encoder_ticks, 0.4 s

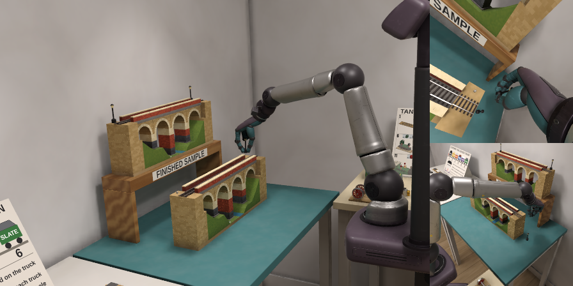R joints 29 23 5 80 18 43 -32, 610 -199 181, 1 0 -100, 100 -4 1, 6, tips 15 37 124, 24 56 125, 7 59 125, -10 42 56, -22 42 51. Torso joints 531. Camera -161 1477 643, 46 -86 -23, -88 -46 -6
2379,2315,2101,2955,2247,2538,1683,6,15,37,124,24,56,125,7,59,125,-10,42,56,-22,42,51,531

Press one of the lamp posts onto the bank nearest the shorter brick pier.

2308,2238,2089,3015,2195,2543,1782,0,16,48,120,23,51,123,6,54,123,-10,43,56,-21,42,51,531
